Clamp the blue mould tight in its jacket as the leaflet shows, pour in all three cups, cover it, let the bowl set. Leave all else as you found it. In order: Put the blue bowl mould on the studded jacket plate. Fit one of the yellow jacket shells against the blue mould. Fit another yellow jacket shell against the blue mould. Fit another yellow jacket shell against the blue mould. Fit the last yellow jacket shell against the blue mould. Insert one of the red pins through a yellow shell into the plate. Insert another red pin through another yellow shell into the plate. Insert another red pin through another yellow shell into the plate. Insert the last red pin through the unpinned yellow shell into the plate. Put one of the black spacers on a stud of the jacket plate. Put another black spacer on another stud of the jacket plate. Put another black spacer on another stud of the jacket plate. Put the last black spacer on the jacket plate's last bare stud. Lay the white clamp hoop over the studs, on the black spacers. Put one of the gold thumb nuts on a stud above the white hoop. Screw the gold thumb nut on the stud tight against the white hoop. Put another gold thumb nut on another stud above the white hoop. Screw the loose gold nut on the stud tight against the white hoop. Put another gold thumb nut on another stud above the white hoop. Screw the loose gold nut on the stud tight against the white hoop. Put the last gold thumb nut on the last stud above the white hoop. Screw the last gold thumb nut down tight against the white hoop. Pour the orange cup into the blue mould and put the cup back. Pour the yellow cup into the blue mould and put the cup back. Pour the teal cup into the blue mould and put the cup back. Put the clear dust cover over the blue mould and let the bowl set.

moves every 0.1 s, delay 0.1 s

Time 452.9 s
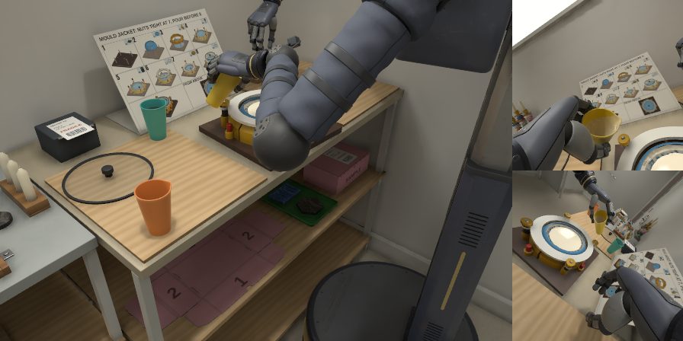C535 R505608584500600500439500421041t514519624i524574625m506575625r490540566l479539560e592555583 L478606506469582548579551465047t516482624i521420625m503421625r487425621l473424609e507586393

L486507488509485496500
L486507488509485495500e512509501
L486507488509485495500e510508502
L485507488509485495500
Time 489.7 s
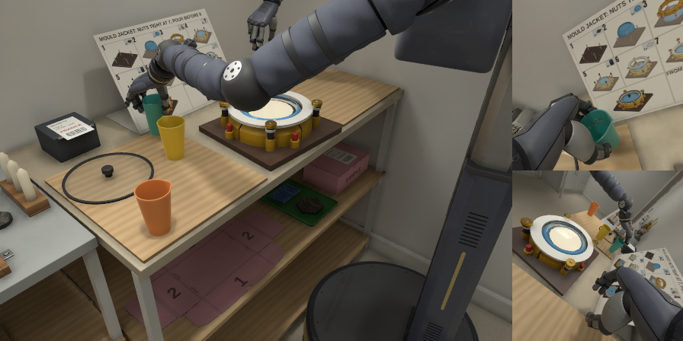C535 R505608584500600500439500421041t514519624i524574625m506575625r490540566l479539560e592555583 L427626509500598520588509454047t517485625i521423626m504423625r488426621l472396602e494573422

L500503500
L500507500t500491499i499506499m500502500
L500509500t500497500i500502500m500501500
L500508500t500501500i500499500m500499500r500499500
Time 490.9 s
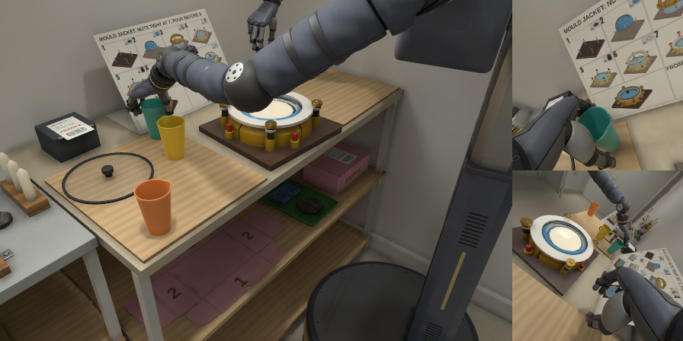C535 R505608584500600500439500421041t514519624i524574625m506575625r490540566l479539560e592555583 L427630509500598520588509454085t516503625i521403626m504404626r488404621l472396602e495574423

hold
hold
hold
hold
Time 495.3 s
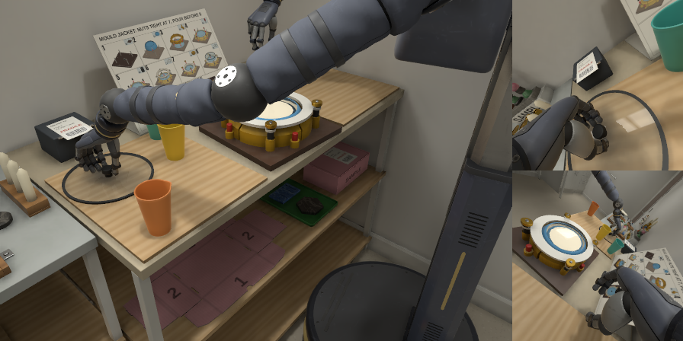C535 R505608584500600500439500421041t514519624i524574625m506575625r490540566l479539560e592555583 L406642459500600500585500448027t515475625i521433626m504432626r488431621l472429609e491570406

Lt500494500i500506500m500505500r500505500l500505500
Lt500497500i500506500m500505500r500505500l500505500
Lt500493498i500504499m500502499r500507500l500507500
Lt501481494i499508497m500505498
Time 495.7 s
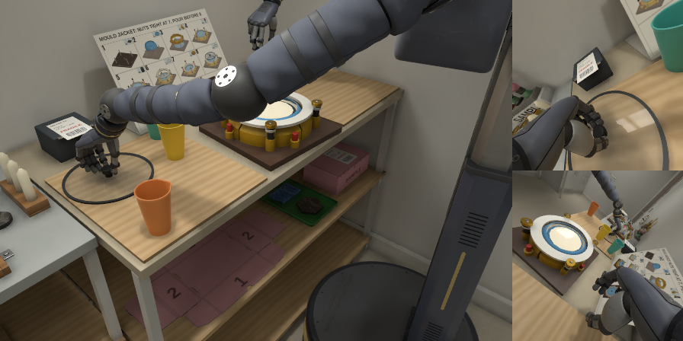C535 R505608584500600500439500421041t514519624i524574625m506575625r490540566l479539560e592555583 L406642460500600500585500448021t515473625i521438626m504436626r488437621l472436609e491570406

Lt503470488i499513494m500507496
Lt503469487i499515494m500509496
Lt503469488i499517494m500511496r500502500l500501500
Lt503471489m501512496
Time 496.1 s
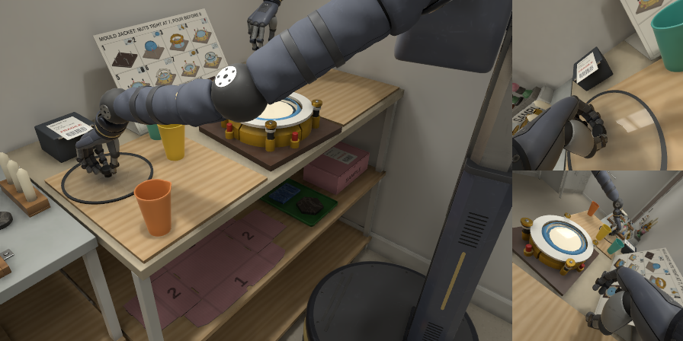C535 R505608584500600500439500421041t514519624i524574625m506575625r490540566l479539560e592555583 L406642459500600500585500448018t516469624i521438625m504435626r488442621l472440609e491570406

Lt503471488
Li499518493
hold
hold
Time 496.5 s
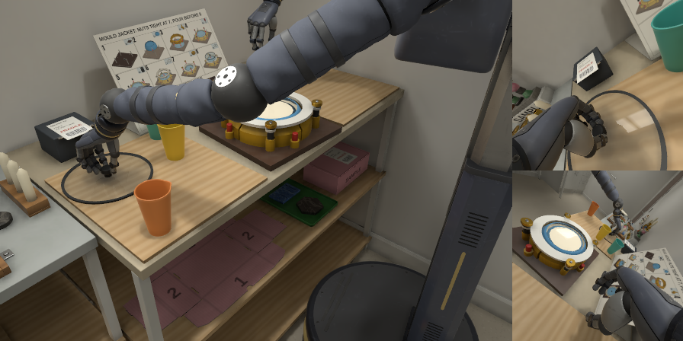C535 R505608584500600500439500421041t514519624i524574625m506575625r490540566l479539560e592555583 L406642459500600500585500448017t516469624i521438626m504435626r488443621l472441609e491570406

L500492500
L500485500
L500481500
L500482499
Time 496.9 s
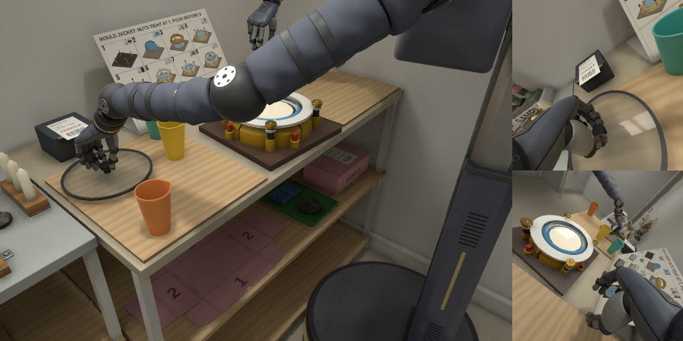C535 R505608584500600500439500421041t514519624i524574625m506575625r490540566l479539560e592555583 L406638460500600500585500448017t516468624i521438626m504435626r488443621l472441609e491570404

L501488500
L500495500
hold
hold
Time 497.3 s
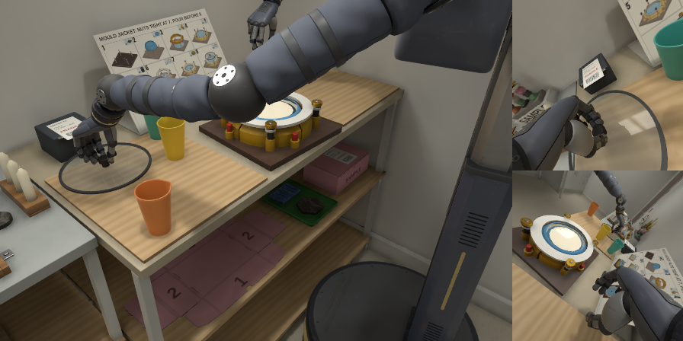C535 R505608584500600500439500421041t514519624i524574625m506575625r490540566l479539560e591555583 L406634459500600500585500448017t516468624i521438626m504435626r488443621l472441609e490568401

L501491500
L501481500t502472488m501513494
L500471500
L500465500
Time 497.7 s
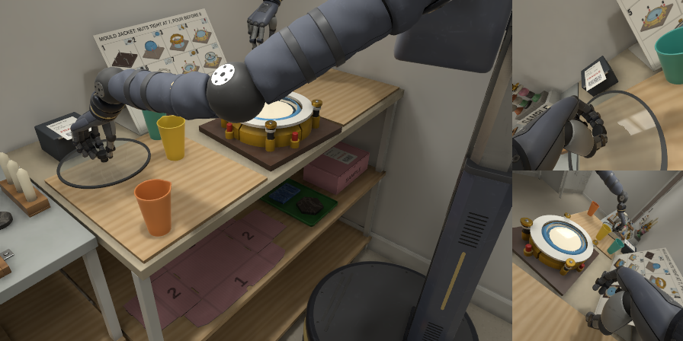C535 R505608584500600500439500421041t514519624i524574625m506575625r490540566l479539560e591555583 L406629460500600500585500448017t516469624i521438625m504435626r488443621l472441609e490567400

L501462500e494485488
L504462502
L510463506
L519468510
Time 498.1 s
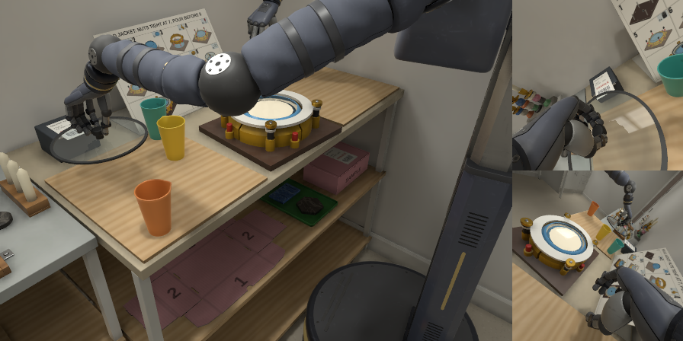C535 R505608584500600500439500421041t514519624i524574625m506575625r490540566l479539560e591555583 L407613460500600500585500448017t516469624i521438625m504435626r488443621l472441609e488562395

L530477517
L539487523
L544495527
L545500527
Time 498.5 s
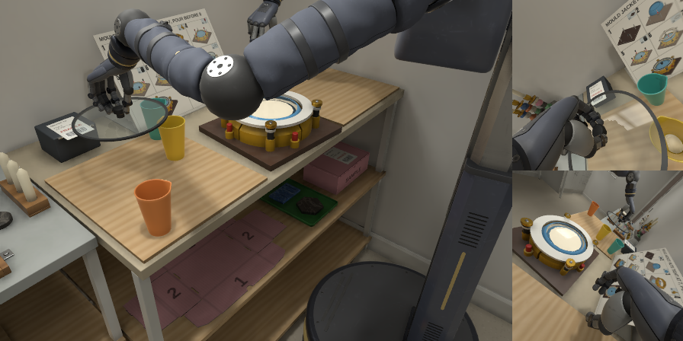C535 R505608584500600500439500421041t514519624i524574625m506575625r490540566l479539560e591555583 L421605468499600500585501448017t516469624i521438625m504435626r488443621l472441609e489561390

L546501528500500499500e503508503
L546501527e502508506
L546501527e503510510
L546502528e504512514
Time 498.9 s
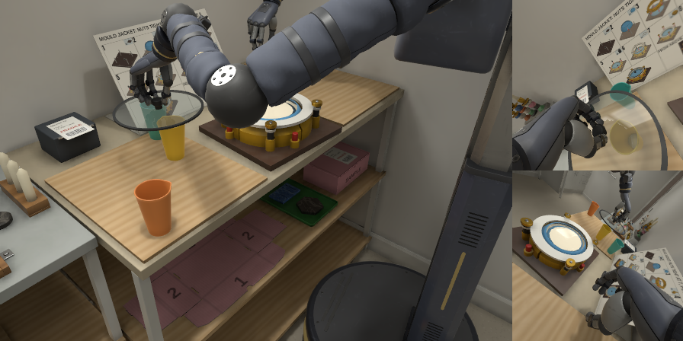C535 R505608584500600500439500421041t514519624i524574625m506575625r490540566l479539560e591555583 L441605480500600500585500448017t516469624i521438625m504435626r488443621l472441609e490565391

L546501528e503512517
L546501527e503512519
L545501527e504512522
L545501527e505512525
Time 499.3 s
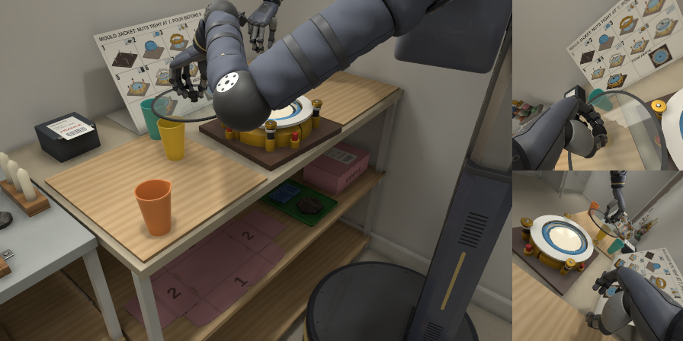C535 R505608584500600500439500421041t514519624i524574625m506575625r490540566l479539560e591555583 L461606492500600500585500448017t516469624i521438625m504435626r488443621l472441609e492571398

L546501527e506513528
L546501527e508513530
L546501528e509512532
L546500528e511511534
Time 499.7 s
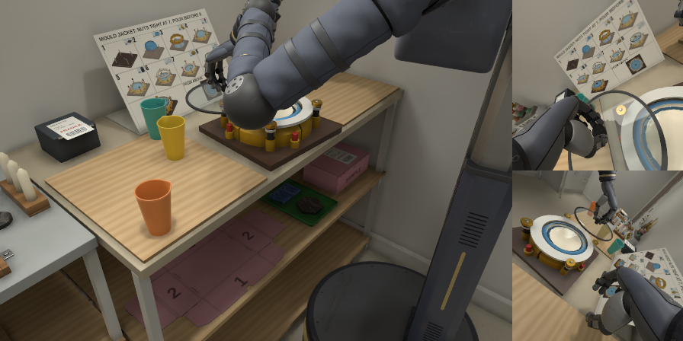C535 R505608584500600500439500421041t514519624i524574625m506575625r490540566l479539560e591555583 L481607504500600500585500448017t516469624i521438625m504435626r488443621l472441609e495576410

L546501527e512510535
L544502526e514509534
L538505522e514508529
L531508518
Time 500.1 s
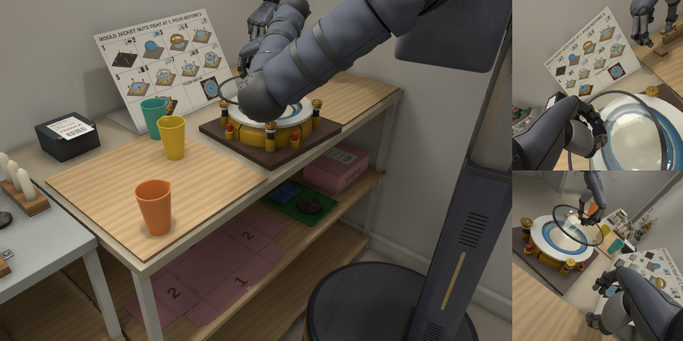C535 R505608584500600500439500421041t514519624i524574625m506575625r490540566l479539560e592555583 L501608516500600500585500448017t516469624i521438625m504435626r488443621l472441609e500581425

L519512511
L507513504
L502508500
L500502499
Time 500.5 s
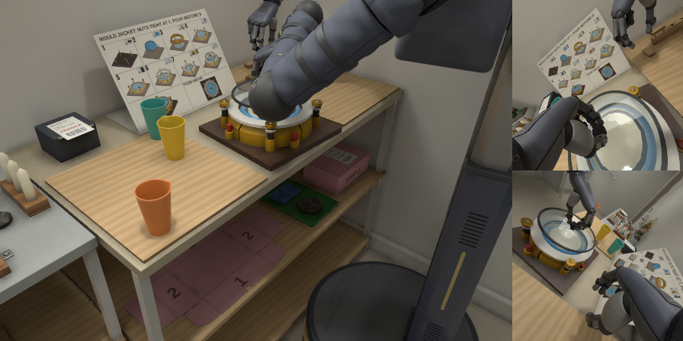C535 R505608584500600500439500421041t514519624i524574625m506575625r490540566l479539560e591555583 L508613520500600500585500448017t516469624i521438625m504435626r488443621l472441609e505584431

hold
hold
hold
hold
